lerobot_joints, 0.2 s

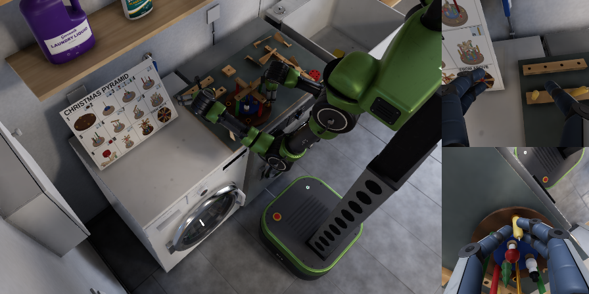R joints -39 9 103 -37 -101 -113, 457 8 941, -6 2 -100, -77 64 6, 6, tips 0 -12 145, 12 10 146, -12 12 146. L joints 16 10 98 47 -84 49, 668 285 995, 77 3 -64, -12 -98 -19, 91, tips 0 55 146, 12 -54 147, -12 -53 147. Torso joints 699. Base. Camera -123 863 2198, 37 -36 -86, -68 -73 1
{"right_j1.pos": -38.8, "right_j2.pos": 8.9, "right_j3.pos": 103.0, "right_j4.pos": -36.9, "right_j5.pos": -101.5, "right_j6.pos": -112.9, "right_grip.pos": 5, "right_thumb_x.pos": 0.0, "right_thumb_y.pos": -12.2, "right_thumb_z.pos": 145.0, "right_index_x.pos": 11.5, "right_index_y.pos": 10.1, "right_index_z.pos": 146.2, "right_middle_x.pos": -11.5, "right_middle_y.pos": 11.9, "right_middle_z.pos": 146.1, "left_j1.pos": 16.5, "left_j2.pos": 10.4, "left_j3.pos": 98.3, "left_j4.pos": 46.7, "left_j5.pos": -83.8, "left_j6.pos": 49.2, "left_grip.pos": 72, "left_thumb_x.pos": 0.0, "left_thumb_y.pos": 54.8, "left_thumb_z.pos": 145.8, "left_index_x.pos": 11.5, "left_index_y.pos": -53.5, "left_index_z.pos": 146.7, "left_middle_x.pos": -11.5, "left_middle_y.pos": -52.6, "left_middle_z.pos": 146.6, "t1.pos": 698.7, "forward.pos": 0.0, "left.pos": 0.0, "turn_left.pos": 0.0}

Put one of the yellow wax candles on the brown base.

{"right_j1.pos": -38.8, "right_j2.pos": 9.1, "right_j3.pos": 103.5, "right_j4.pos": -37.0, "right_j5.pos": -102.1, "right_j6.pos": -113.4, "right_grip.pos": 15, "right_thumb_x.pos": 0.0, "right_thumb_y.pos": -18.7, "right_thumb_z.pos": 145.0, "right_index_x.pos": 11.5, "right_index_y.pos": 19.1, "right_index_z.pos": 146.1, "right_middle_x.pos": -11.5, "right_middle_y.pos": 19.4, "right_middle_z.pos": 146.0, "left_j1.pos": 15.5, "left_j2.pos": 9.9, "left_j3.pos": 99.4, "left_j4.pos": 39.5, "left_j5.pos": -88.5, "left_j6.pos": 32.2, "left_grip.pos": 56, "left_thumb_x.pos": 0.0, "left_thumb_y.pos": 43.7, "left_thumb_z.pos": 145.8, "left_index_x.pos": 11.5, "left_index_y.pos": -41.4, "left_index_z.pos": 146.7, "left_middle_x.pos": -11.5, "left_middle_y.pos": -40.5, "left_middle_z.pos": 146.5, "t1.pos": 698.7, "forward.pos": 0.0, "left.pos": 0.0, "turn_left.pos": 0.0}
